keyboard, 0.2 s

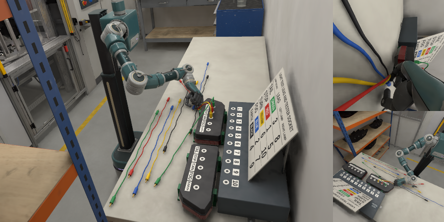R 62 782 1178, -41 66 -63, 83 -2 -56, 9, tips 17 30 106, 17 66 109, 6 43 74, -10 40 66, -21 39 59. Base. Camera 788, -5 55 83, 100 10 0

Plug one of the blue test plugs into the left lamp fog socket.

> a6 f2 s1 x1 index 0 -1 -1
